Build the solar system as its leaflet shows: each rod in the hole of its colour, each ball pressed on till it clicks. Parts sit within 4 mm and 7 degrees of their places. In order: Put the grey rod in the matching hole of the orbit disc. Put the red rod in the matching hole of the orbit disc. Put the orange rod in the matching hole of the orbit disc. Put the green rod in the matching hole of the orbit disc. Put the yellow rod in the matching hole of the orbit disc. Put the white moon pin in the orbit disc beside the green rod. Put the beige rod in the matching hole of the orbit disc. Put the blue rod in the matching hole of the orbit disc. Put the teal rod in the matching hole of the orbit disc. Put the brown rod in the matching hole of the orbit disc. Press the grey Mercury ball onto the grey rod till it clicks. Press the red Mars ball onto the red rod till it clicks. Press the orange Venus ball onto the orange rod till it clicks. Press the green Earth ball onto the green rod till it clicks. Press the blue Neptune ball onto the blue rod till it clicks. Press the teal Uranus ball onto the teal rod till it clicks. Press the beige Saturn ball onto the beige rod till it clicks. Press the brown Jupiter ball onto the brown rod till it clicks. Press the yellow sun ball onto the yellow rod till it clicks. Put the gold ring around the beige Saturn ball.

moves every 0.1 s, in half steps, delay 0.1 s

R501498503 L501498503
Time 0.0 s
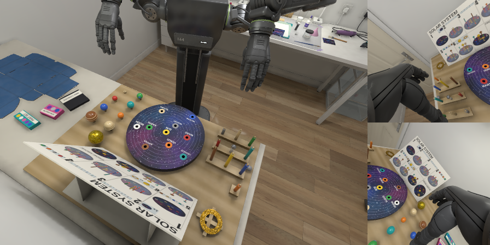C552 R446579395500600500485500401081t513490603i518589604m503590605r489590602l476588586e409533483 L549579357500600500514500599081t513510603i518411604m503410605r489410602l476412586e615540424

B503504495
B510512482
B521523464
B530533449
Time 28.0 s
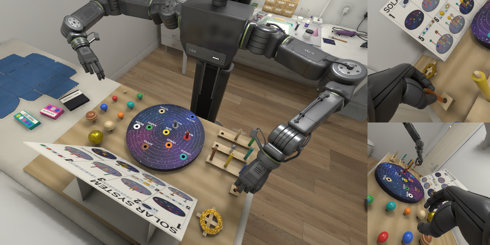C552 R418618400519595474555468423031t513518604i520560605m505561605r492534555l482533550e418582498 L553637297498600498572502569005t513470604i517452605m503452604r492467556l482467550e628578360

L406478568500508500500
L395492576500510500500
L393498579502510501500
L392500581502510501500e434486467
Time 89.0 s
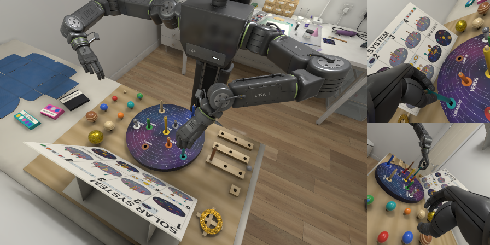C552 R418618400519595474555467423031t513518604i520560605m505561605r492534555l482533550e418582498 L507627327499600499582502557005t512470605i518453604m504452605r492467556l482467550e601569350

L502500501
hold
L504508500
L508516497
L508520497
L505518498
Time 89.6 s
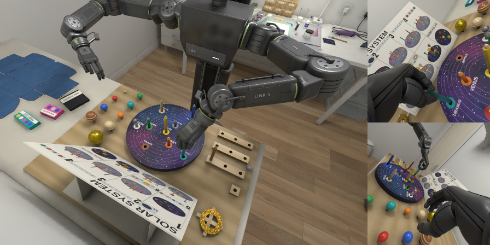C552 R418618400519595474555467423031t513518604i520560605m505561605r492534555l482533550e418582498 L508628327499600499582502557005t512470605i518453604m504452605r492467556l482467550e602570350

L501520503
L498520504
L498522504
L499520502
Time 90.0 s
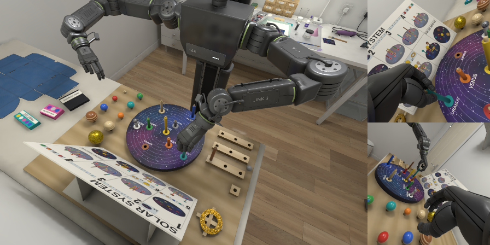C552 R418618400519595474555467423031t513518604i520560605m505561605r492534555l482533550e418582498 L508632327499600499582502557005t512470605i518453604m504452605r492467556l482467550e601572349

L501514503
L502506501
hold
hold
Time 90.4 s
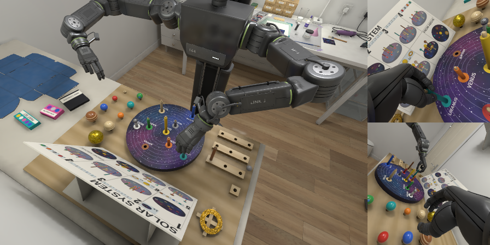C552 R418618400519595474555467423031t513518604i520560605m505561605r492534555l482533550e418582498 L507634327499600499582502557005t512470605i518453604m504452605r492467556l482467550e601573349

Lt499499500i500500501m499500500
Lt501500500i500500501m500501500
Lt500501500i500499500m500499500
L502496501t500501500i500498499m500498500
L502478501t500502500m500497500
L504456502t500503500i500497500m500497500
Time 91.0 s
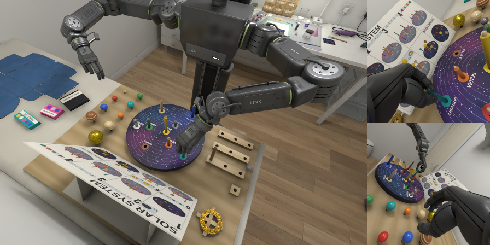C552 R418618400519595474555467423031t513518604i520560605m505561605r492534555l482533550e418582498 L507635327499600499582502557008t513472605i518452605m503450606r492467556l482467550e600573349

L504438502t500507500i500492501m501494500
L506428501i501493501e505464507
L525426500502498501500i502495501
L552436500t500501499m501498499
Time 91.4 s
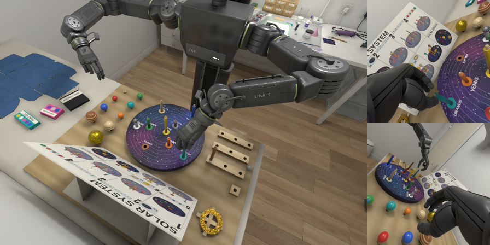C552 R418618400519595474555467423031t513518604i520560605m505561605r492534555l482533550e418582498 L508625327499600498582502557020t512477605i518445605m504445606r492467556l482467550e602569350

L581464500502496501500
L602496499500494500500
L612518498500492500500
L607528498500492500500
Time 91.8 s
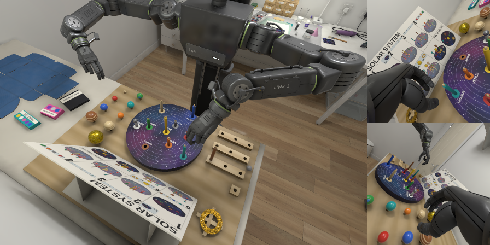C552 R418618400519595474555467423031t513518604i520560605m505561605r492534555l482533550e418583498 L519618327498600499581502559023t513478604i520443606m505443605r492467556l482467550e613567354

L582536498e564522533
L552540500
L524530501501498498500
hold
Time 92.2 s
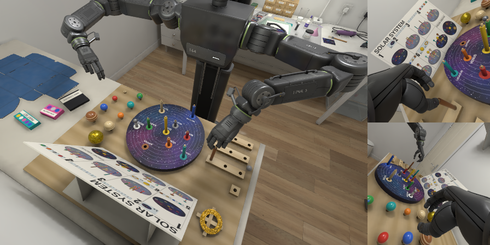C552 R419618400519595474555467423031t513518604i520560605m505561605r492534555l482533550e418583498 L534624326498600499579503562023t513478604i520443606m505443605r492467556l482467550e626572360

hold
L502500501
hold
L502502501
L502518501
